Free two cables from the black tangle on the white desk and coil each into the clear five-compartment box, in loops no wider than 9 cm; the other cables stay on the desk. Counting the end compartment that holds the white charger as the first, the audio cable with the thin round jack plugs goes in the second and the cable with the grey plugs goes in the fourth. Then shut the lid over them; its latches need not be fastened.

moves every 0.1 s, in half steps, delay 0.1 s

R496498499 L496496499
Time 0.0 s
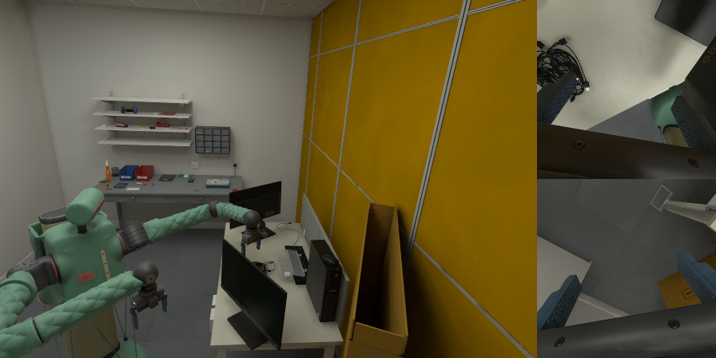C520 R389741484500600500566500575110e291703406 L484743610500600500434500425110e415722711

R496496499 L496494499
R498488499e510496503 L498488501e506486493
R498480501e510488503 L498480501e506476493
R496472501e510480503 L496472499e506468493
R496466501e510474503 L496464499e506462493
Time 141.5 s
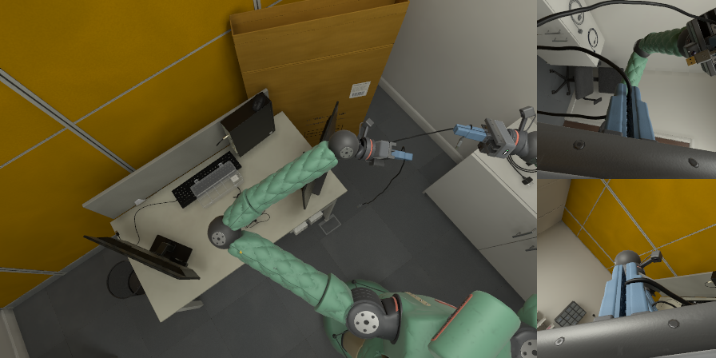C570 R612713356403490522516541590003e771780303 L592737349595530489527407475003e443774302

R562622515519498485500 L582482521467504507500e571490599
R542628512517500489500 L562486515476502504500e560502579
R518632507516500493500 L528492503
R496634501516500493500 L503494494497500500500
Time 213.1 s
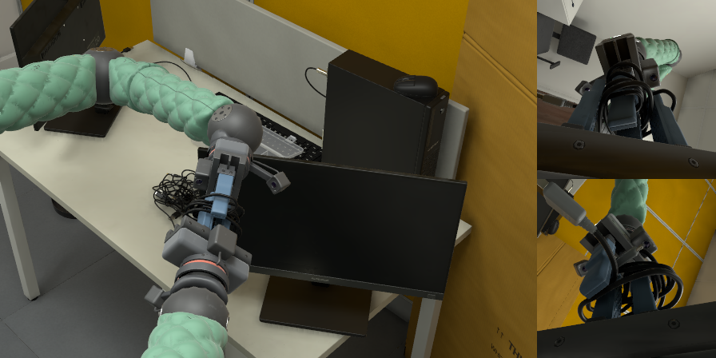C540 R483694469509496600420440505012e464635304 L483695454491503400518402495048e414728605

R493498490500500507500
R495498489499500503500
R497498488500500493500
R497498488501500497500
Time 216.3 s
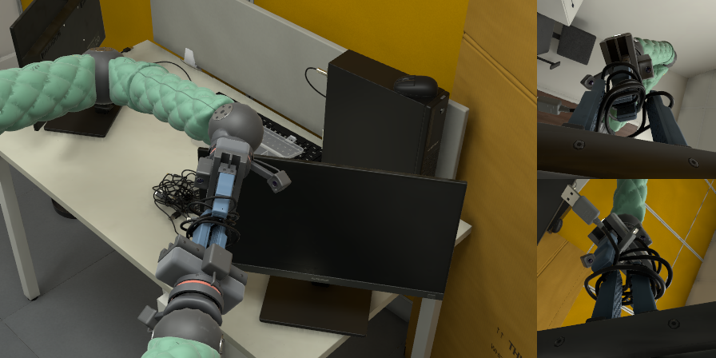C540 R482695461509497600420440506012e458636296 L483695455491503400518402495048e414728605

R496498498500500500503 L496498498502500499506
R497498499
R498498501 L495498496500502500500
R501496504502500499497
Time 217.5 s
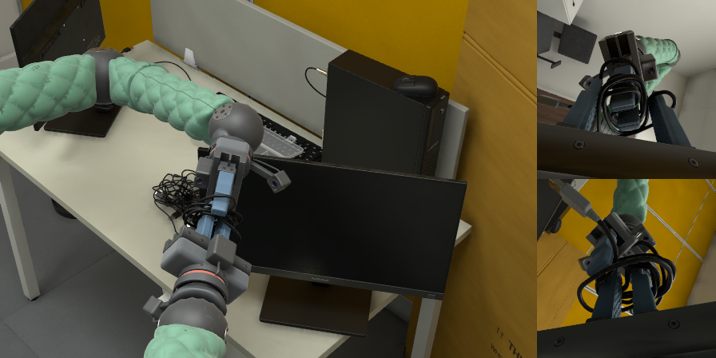C540 R483694465509497600420440505012e461635300 L483695455490504401518402495054e414728605

hold
hold
hold
hold
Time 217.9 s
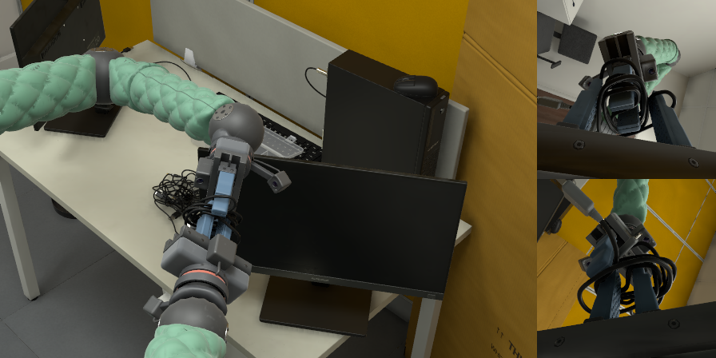C540 R483695465509497600421440505015e461635301 L483695455490504401517402495054e414728605

hold
R496494498 L496498498500498500510
R496492498502500499500 L498500497499498498512
R497492499 L498500497
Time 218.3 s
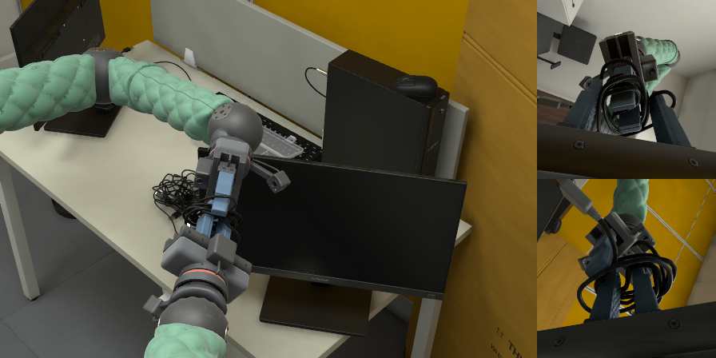C540 R483694465509496600420440505015e461635301 L483695455491503400517402495066e413729605

R497494499502500499497 L498500497500500500500
R497494502
R496494505
R497494507 L496498498
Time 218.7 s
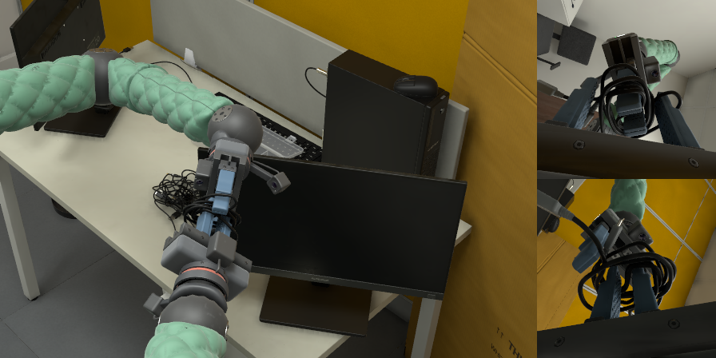C540 R483693466509496599420440505012e462635301 L483695455491503400517402495066e413729605

R496496505
R497498502
hold
R497498499
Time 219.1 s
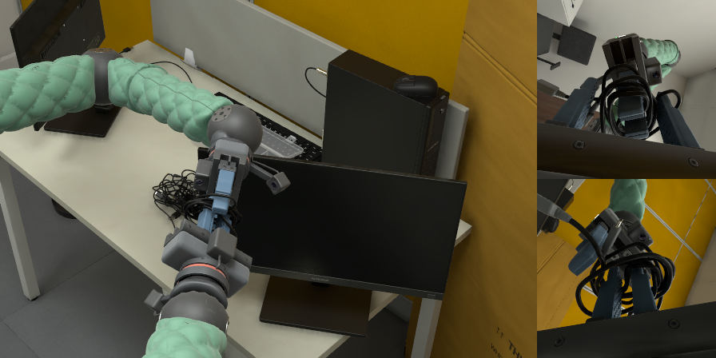C540 R483693467509496600420440505012e462635302 L483696455491503400517402495066e413729605

R496498498500500500503
hold
R496496498
hold
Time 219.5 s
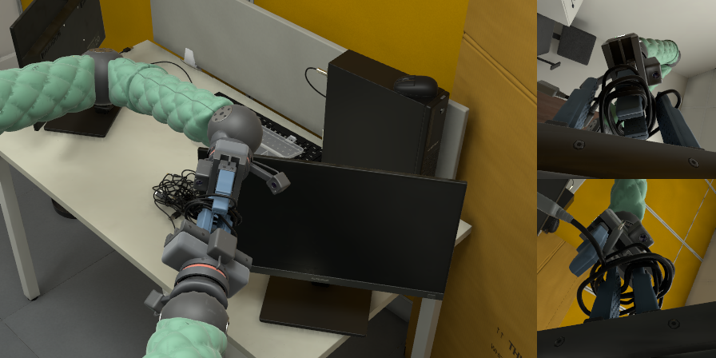C540 R483694467509496600420440505015e462635302 L483696455491503400517402495066e413729605

hold
hold
R496500498500502500497 L498496497500500500490
R494502499 L498494497500500500490
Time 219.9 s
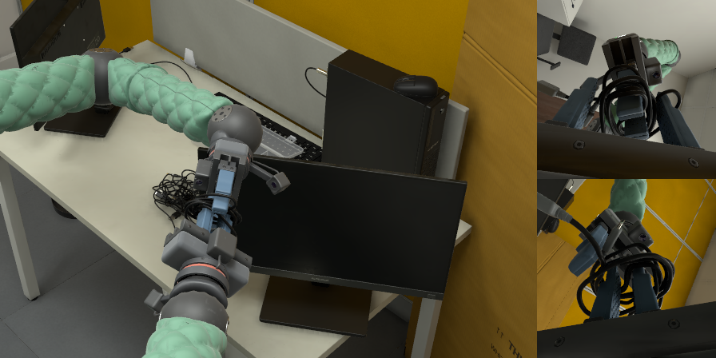C540 R483694467509496599420440505015e462635302 L483696455491503400517402495066e413729605

R494500499498500501500 L498492497500500500490
R494500499 L498494497500500500490e511496495
Re505502508 L498496497500500500490e509498496
R496498498 L498496497500500500490e508504495
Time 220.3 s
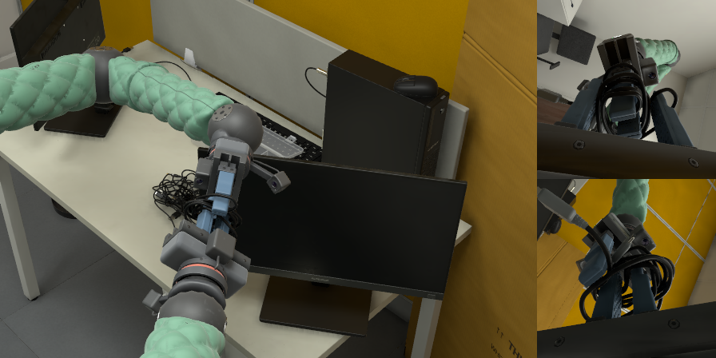C540 R483694467510497599421439506012e462635302 L483695455491503400517402495053e414728605

Le507506493
R496496498502500499503
R496498498502500499503 L496498498502500499500
R498498497500500500500
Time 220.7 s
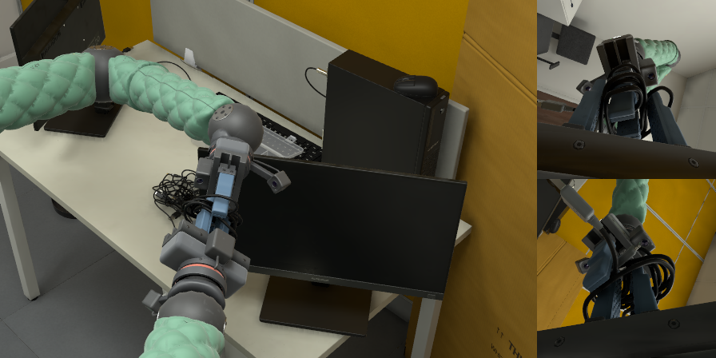C540 R483694467510496599420440505014e462634303 L483695455491503400518402495047e414728605

hold
hold
R497498499500500500497
hold
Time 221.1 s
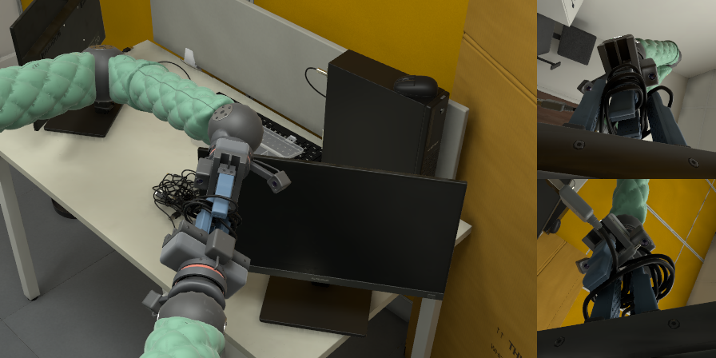C540 R483694467509497599420440506012e462634303 L483695455491504400517402495047e414727605

hold
hold
R498496497 L497496495
R497496495501500502500
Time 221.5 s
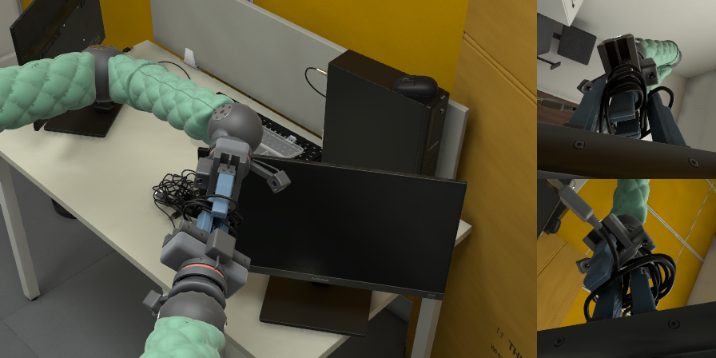C540 R483694467509497600420440506011e462634303 L483695455491504400517402495047e414727605

R497496495501500504503
R497498495502500506500
R497498495501500497500 L496496498
R497498492499500491500
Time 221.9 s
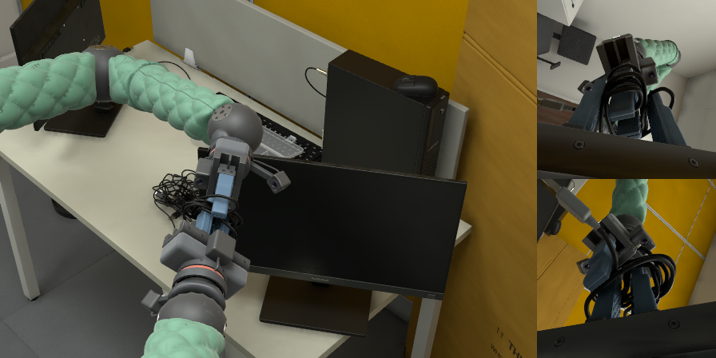C540 R483694467509496599421439505013e462635302 L483695455491504400517402495047e414727605

R496498491499500498500
R496498491500500507500
R496498491501500502500
R496498491500500493497
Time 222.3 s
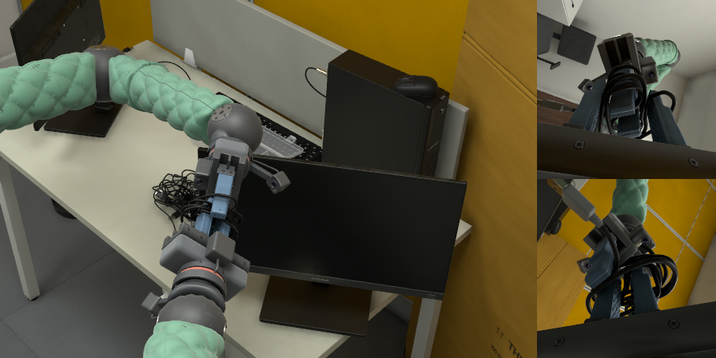C540 R483694466509496600421439505014e462636301 L483695454491504400517402495047e414727605

R496498491499500498493e500502500
R496498491500500507500e501506497
R496498491501500502509e502506499 L497496499500500500497
R496498491500502493500 L497496499500500500509
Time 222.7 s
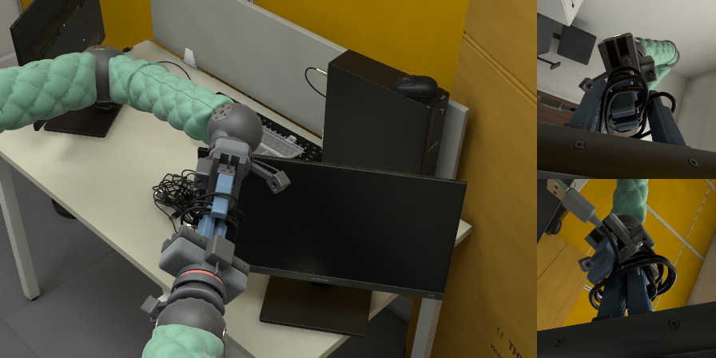C540 R483694464509497600421439505005e461635300 L483695455491504400518402495046e414727605

R496498491499500498500
R496498491500500507500 L497496499500500500497
R498498489501500502500
R498498489500500493500
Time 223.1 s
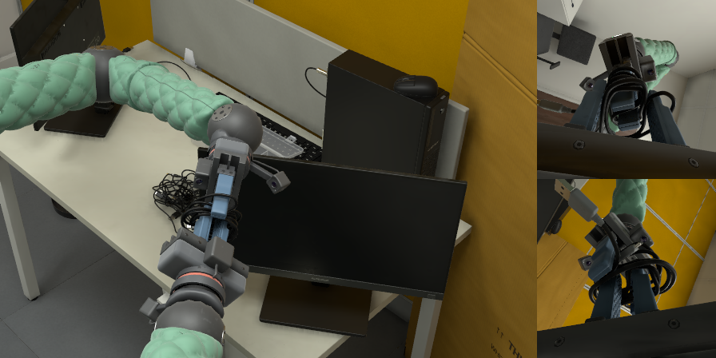C540 R482694463509496599421439505013e460635299 L483695454491503400518402495045e414728605

R497500488499500498500
R497500488501500509500
R496500486499502503500
R497500485499502491500 L498496504501500497496
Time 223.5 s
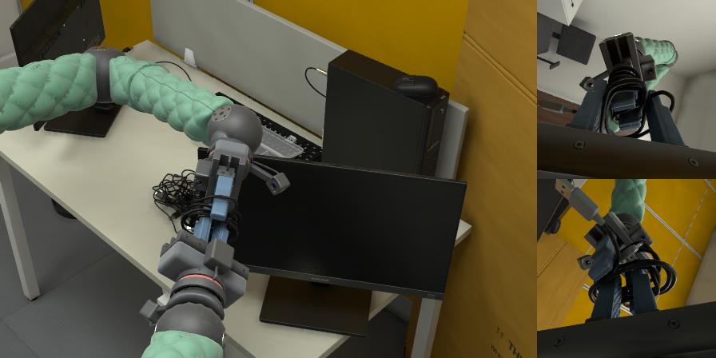C540 R482694463509496600421438505013e460636298 L483695454491503400518402495044e414728605

R496500486499500491500e499498498 L499496506501500497509
R497500488 L499496506
hold
hold
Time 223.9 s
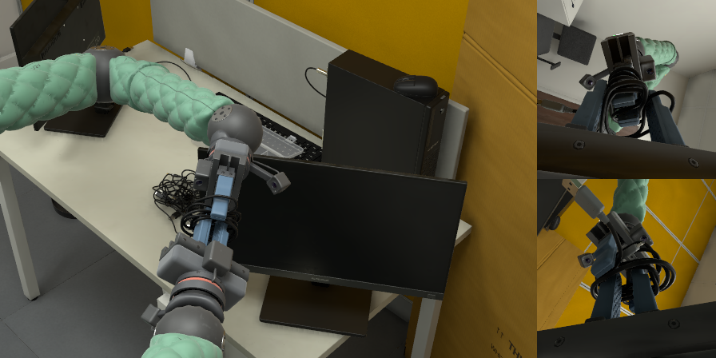C540 R482694462509496600418443505014e459635298 L483695454491504400517402495044e414728605

hold
R497498495
hold
hold
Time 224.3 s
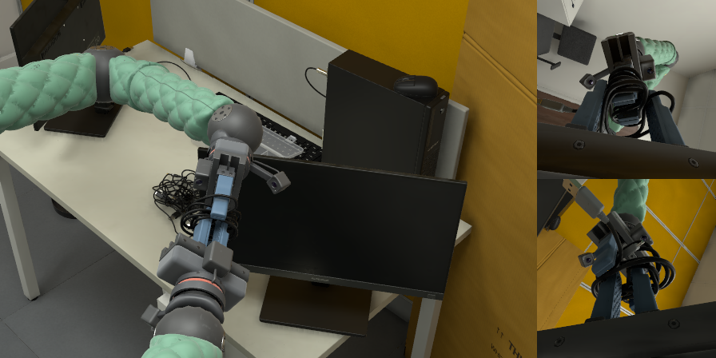C540 R482694461509496600418442505014e459635297 L483695454491504400517402495044e414728605

R497498492500502507500 L498496504
R497500488502502513500 L499496506500502500500
R497500488501500504500 L498496504
R497498488498500494500 L498496504500500500500
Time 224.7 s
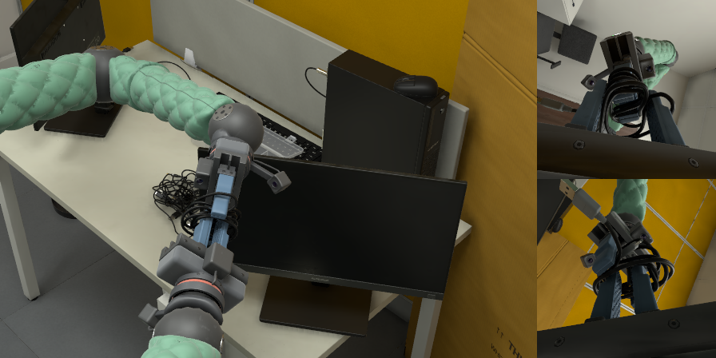C540 R482695461510496599421439505014e459636296 L483695455490504401518402495045e414728605

R496498486499500498500 L498496504
R494498487500500507500 L497496502
R495498489501500502500
R496498491500500493500
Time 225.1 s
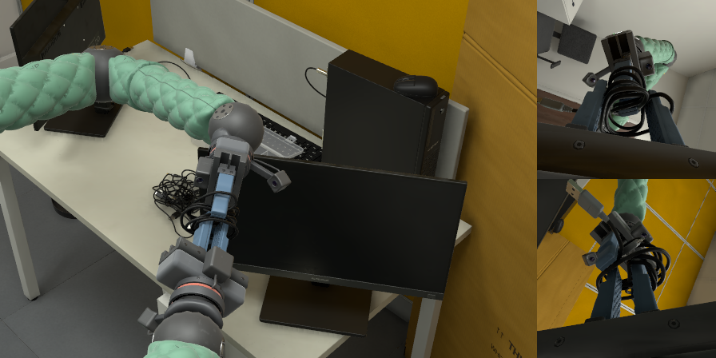C540 R482695459510497599421439506014e458636295 L483695455490503401518402495044e414728605

R495498492500500500500
R495498492501500509500e503524491
R495498492501500502500e505534485
R496498491498500489500e503530486
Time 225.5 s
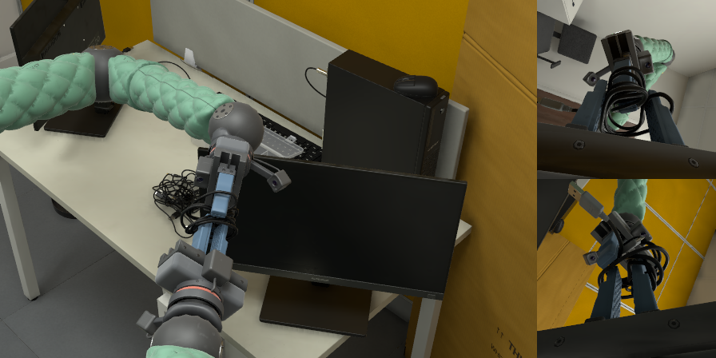C540 R482695458510497599422438505014e457638293 L483695455490504401518402495044e414728605

R496498493498500489500
hold
L497498499500500500497
L497498499500500500496
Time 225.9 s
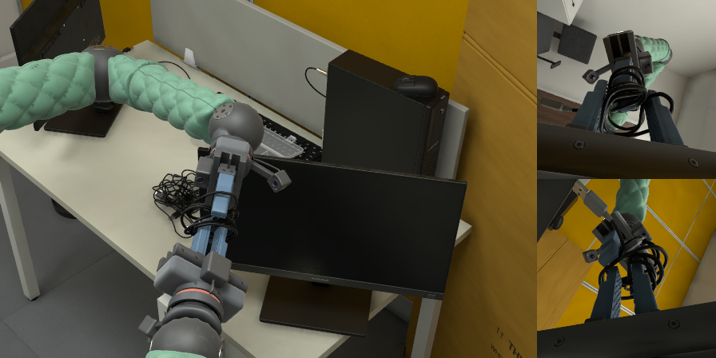C540 R482695457510497600418442506014e457641290 L483695455490504401518402495044e413727605

L498496497500500500509
L498496497500500500497
hold
hold
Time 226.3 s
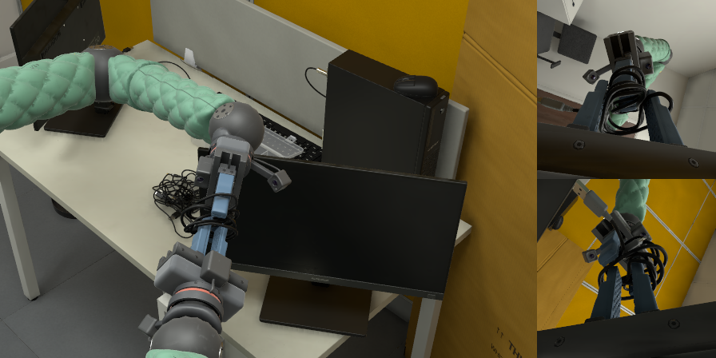C540 R482695457510497599418442506014e456641290 L483695455490504401518402495039e414727605

R496498498
hold
hold
R498498497502500511503 L497496495
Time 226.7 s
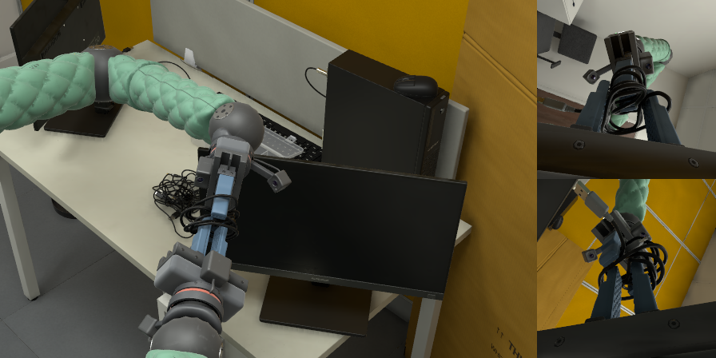C540 R482695457510497599418443506014e456641290 L483695455490504401518402495039e414727605

R499498496504500517500 L496496493499498498500
R497500492502500503500
R497500492498500487500
R496498491501500497500
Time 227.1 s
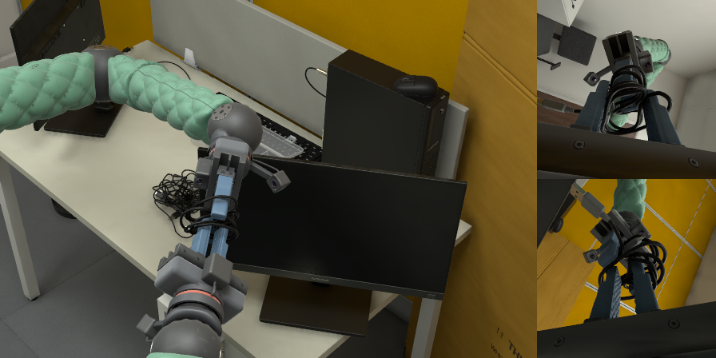C540 R482695456509496599420440505015e456643289 L483695455491504400517402495039e413727605

R498500489500500512500e500502500
R498500489499500503500
R497500488498502489497 L498494501
R498500487499502498492
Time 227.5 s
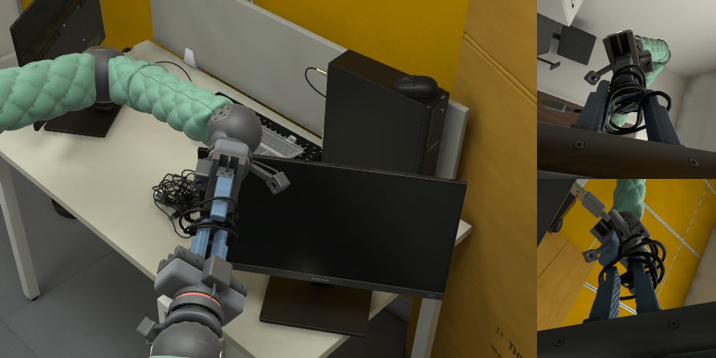C540 R482695455509496599419441505015e455643288 L483695455491503400517402495038e414728605

R497500488500500512500
R495498489499500503509 L496498498500500500497
R496498491500500488500e501498502 L498498497500500500496
R497496492501500497500 L498496497500500500509
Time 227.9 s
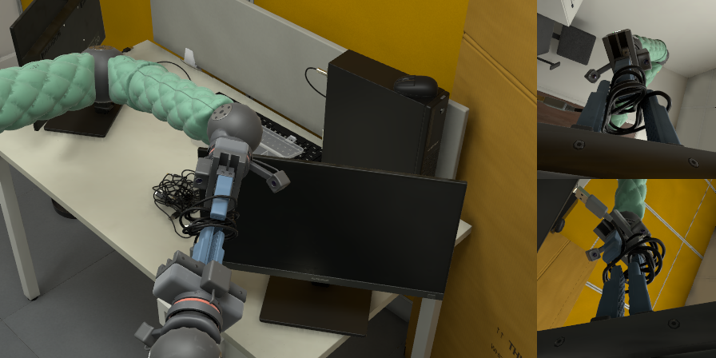C540 R482695453509496599420441505014e454643286 L483695455491503400517402495034e414728605

R497496492500500512500 L497496499500500500497
R496496491501500502500 L497498499
R496498491500500488500
R496498491501500497500 L497498495500500500497
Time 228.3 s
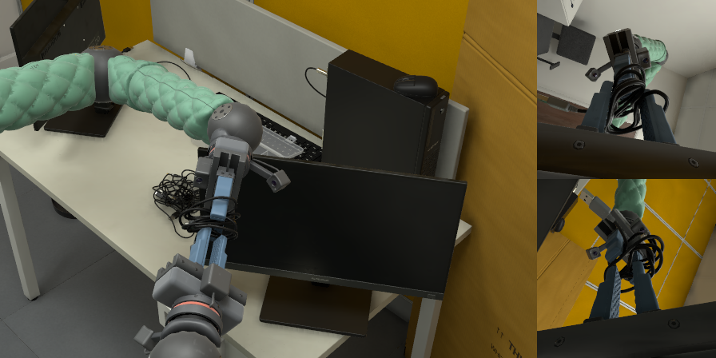C540 R482695452509496600420441505016e453643285 L483695455491503400517402495032e413728605

R495498492500500512500
R495498492499500503500e502518496 L498496497500500500497
R496496493498500487500e503536486
R496498491501500497500 L496498498500500500497
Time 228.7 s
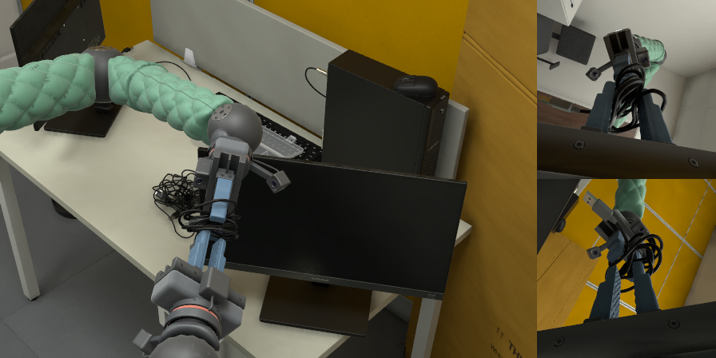C540 R482695451509497600419441506016e452647282 L483695455491503400517402496027e414728605

R498498489503500515500 L498498497
L498498497502500499497
R496498498501500504500 L497496499
L497496499500500500497
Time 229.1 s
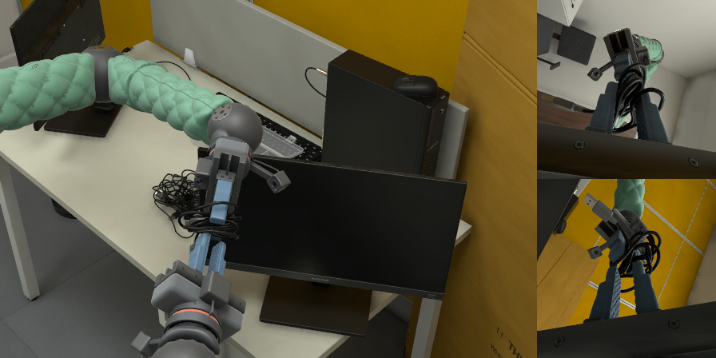C540 R482695449509496599423436505016e451649281 L483695455491504400517402495022e414728605

hold
hold
hold
hold
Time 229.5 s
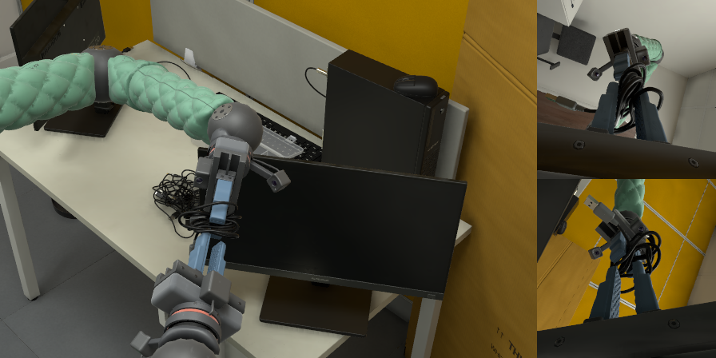C540 R482695449509497600424435505016e451649281 L483695455491503400517402495020e413728605

hold
L496498498500500500497
L496498498500500500496
L496498498500500500509
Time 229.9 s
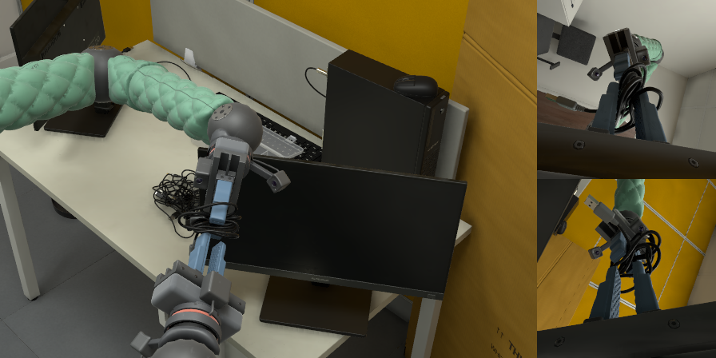C540 R482695449509497600424435505016e451649281 L483695455491503400517402495017e413728605

L498496497500500500497
hold
hold
R496496493501500494500 L496498498
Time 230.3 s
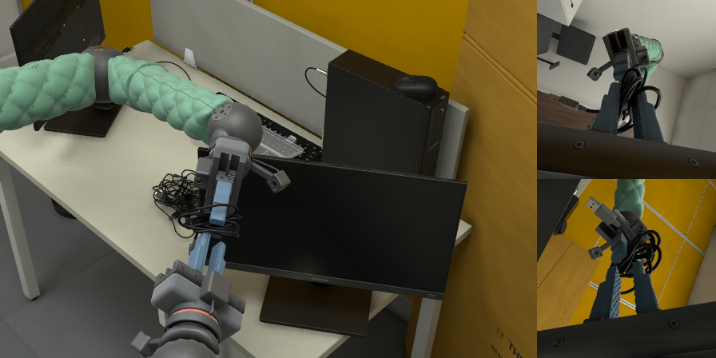C540 R482695449509497600424435505016e451649281 L483695455491503400518402495015e414728605

R495496492500502488500
R495498489
R496498486
R496500486
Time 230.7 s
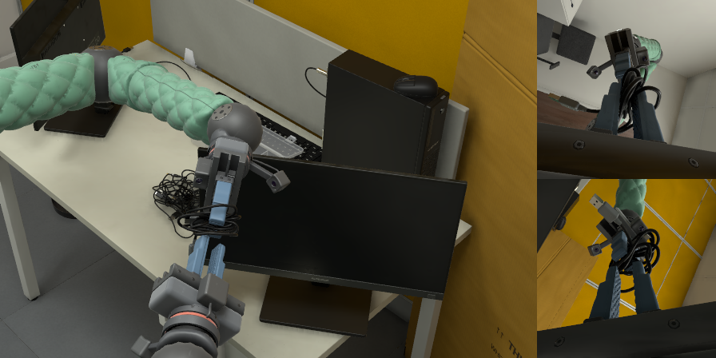C540 R482695448510496599421439506016e450649279 L483695455491503400518402495015e413728605

R494500487e498494501
R494500487
R495500489
R497500488
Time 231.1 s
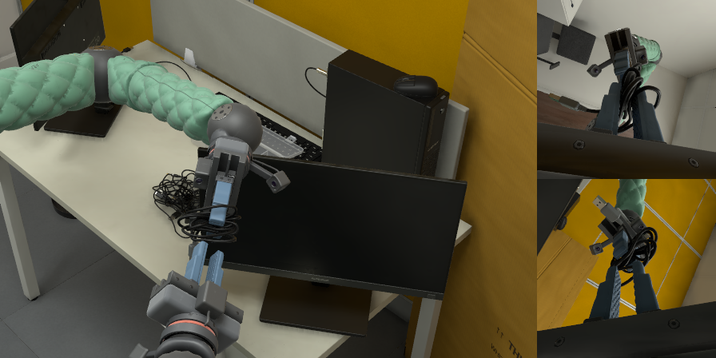C540 R481696445510496599421439506016e448649277 L483695455491503400518402495015e413728605

R496500486
hold
hold
hold
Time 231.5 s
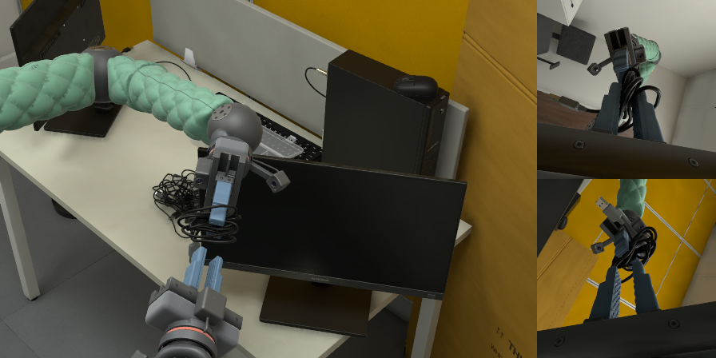C540 R481696443510496599421439506016e446649276 L483695455491503400518402495015e413728605

hold
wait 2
R497498499
hold
hold
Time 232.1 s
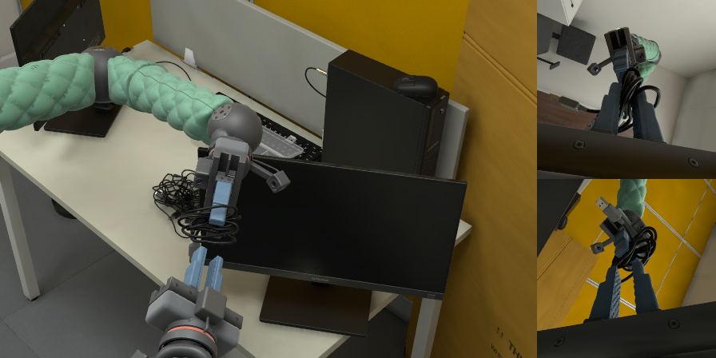C540 R481696444510496599421439506016e447649276 L483695455491503400518402495015e413728605

hold
R497498499502498525500 L497496509500500500496
R497498499506496549503 L497496521
R494498499505496559500e507512503 L498498530
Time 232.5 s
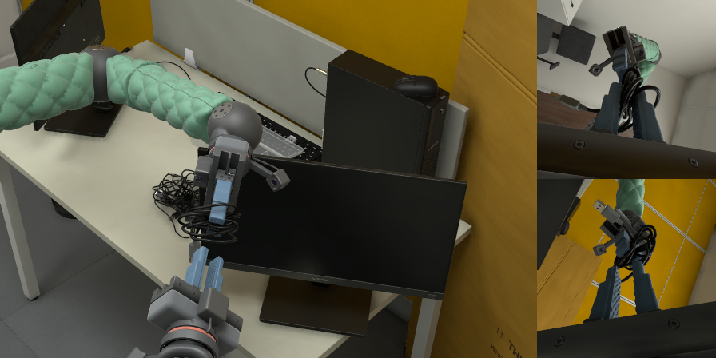C540 R481696444509496600433426503019e447649276 L483695457491503400518402495013e411728606

R494500499505498559500 L499498532504500499497
R496500498505498559500 L499502532522498500500
R497500499506498561503e511482517 L500508533540494503497
R497500502506498561500 L502510539548490504500
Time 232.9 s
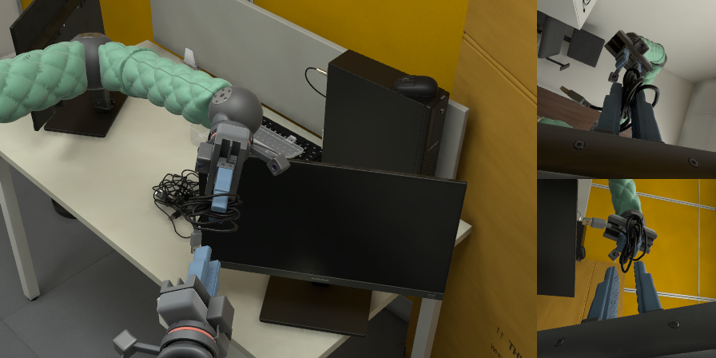C540 R481697444509496600471404499022e447649276 L483696465493518402519404481012e408718611

R497502507506498561500e516484521 L502510544553490504497
R499502513505498559500e520510516 L504510546553490504500
R500504519505498559500e524528515 L505508547554490505500
R501508523506498561500 L505510547554490505500
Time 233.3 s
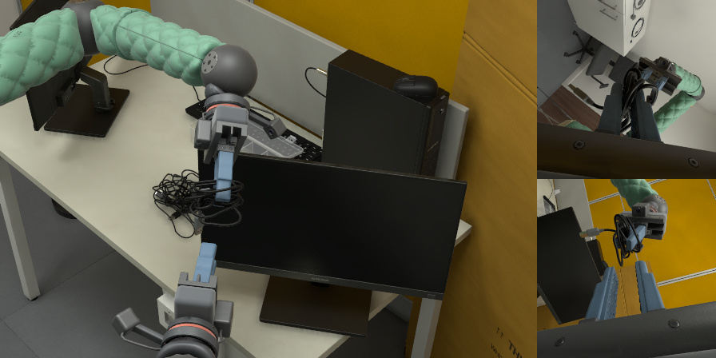C540 R481698447509496600516401495022e450651278 L484699475499553415524418448011e407703615

R501508528506498561500 L505508547554490505500
R503508529505498559500e534500537 L503506548551490505497
R500508529505498559500e534498540 L501506549553490504500
R500506529505498559500e531502537 L500504550553490504500
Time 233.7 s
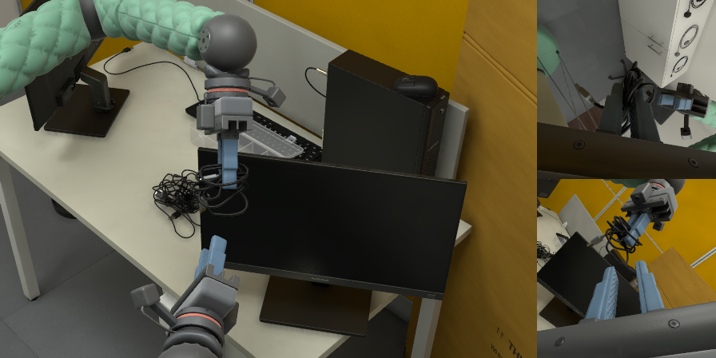C540 R483700453509496600558419492022e456652285 L486701486502581442532444423010e412694614

R499508527505498559500e531510537 L500502550553490504500
R499508527506498561500e531514532 L500502550554492505500
R500508529506498561500e531516532 L500502550554492505500
R503508529505498559500e530518535 L500502550553492504500
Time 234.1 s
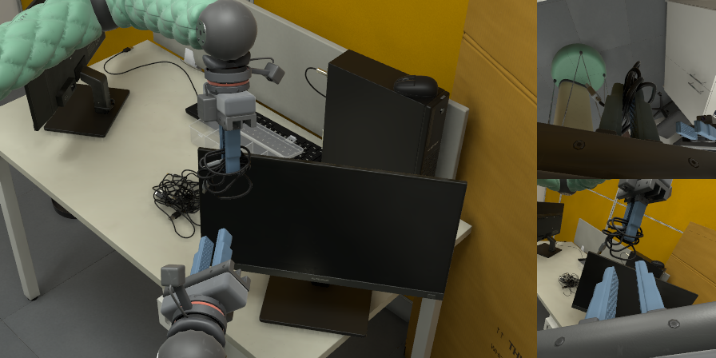C540 R483702459509496600585448490022e460653289 L487702497502596472538474411010e417689611

R501508528505498559500e528520532 L500500548548492504500
R498508530505498559500e528524532 L497496528531494504500
R499506527506498556500e525526527 L496496508
R497502517503498534500
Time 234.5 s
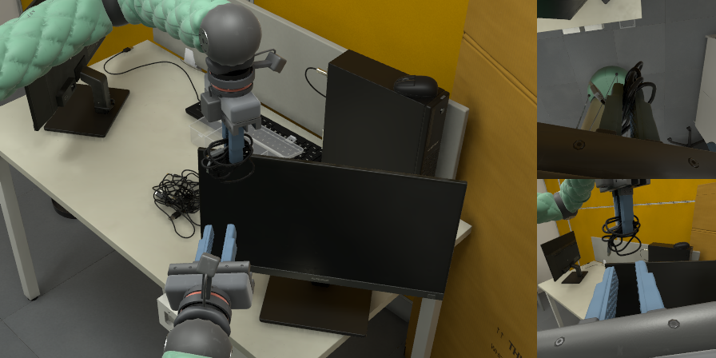C540 R484705467509496600599495491022e466657297 L487703505501600500543500410010e424685608

R496500505500500512500
R496496498
hold
hold
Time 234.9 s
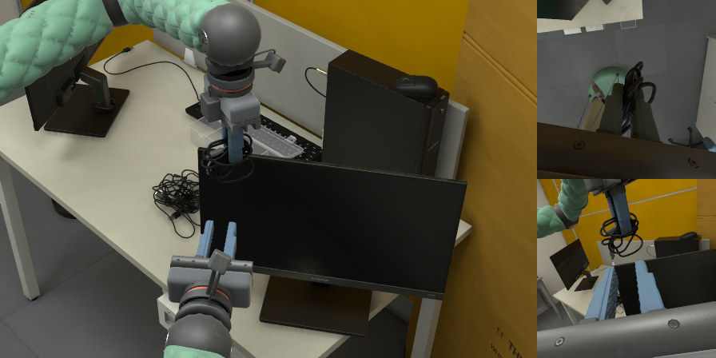C540 R484705467509496600600500491022e467658297 L487703505501600500543500410010e424685608

hold
L498498497
L498498497
L498498497
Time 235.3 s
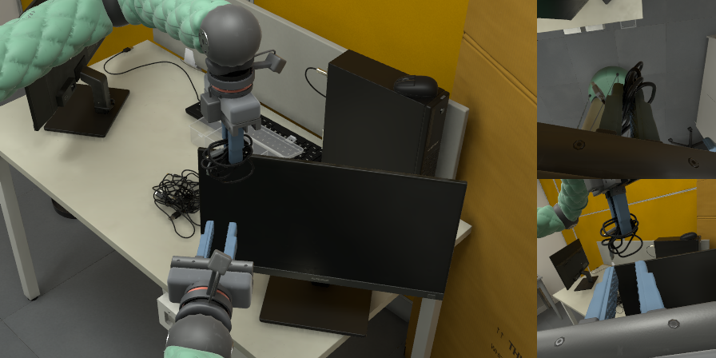C540 R484705467509496600600500491022e467658297 L487703505500600500543500410010e424685608

hold
hold
L491498552509498485500
L482498607518496469500e400492551
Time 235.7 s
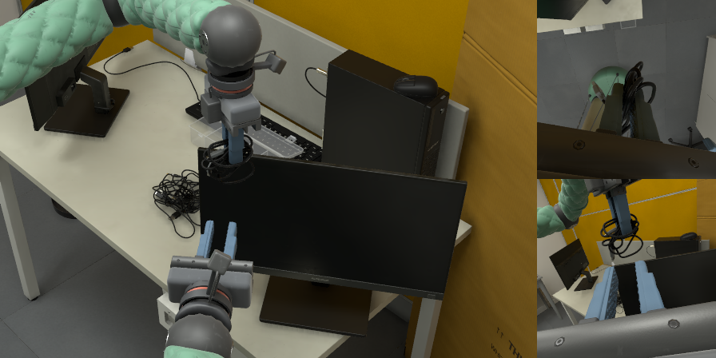C540 R484705467509496600600500491022e467658297 L487703506502600500543500410010e424685608

L474496635521494462500
L477494632521494462500
R496498498 L480494633522494461500
L481496627521494462500
